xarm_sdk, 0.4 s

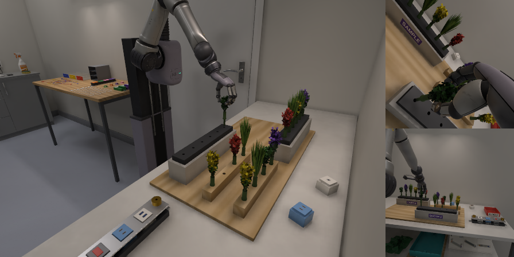R 500 -140 209, -2 -2 -100, 100 1 -2, 37, tips 13 13 104, 18 63 105, 4 62 105, -11 56 102. Base. Camera 900 -848 453, -57 71 -41, 79 61 -3
arm.set_servo_cartesian([500.4, -139.9, 208.8, -178.9, 1.0, 90.4])
arm.set_gripper_position(387)
arm.move_thumb(13.3, 12.8, 104.5)
arm.move_index(17.7, 62.5, 104.8)
arm.move_middle(3.8, 61.6, 105.1)
arm.move_ring(-10.6, 56.2, 102.1)
base.move(0.0, 0.0, 0.0)

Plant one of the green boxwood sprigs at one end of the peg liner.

arm.set_servo_cartesian([500.1, -140.3, 192.5, -178.9, 0.9, 90.4])
arm.set_gripper_position(354)
arm.move_thumb(13.0, 14.7, 104.4)
arm.move_index(17.7, 61.7, 104.6)
arm.move_middle(3.8, 60.6, 104.8)
arm.move_ring(-10.7, 57.0, 102.1)
base.move(0.0, -0.2, 0.0)
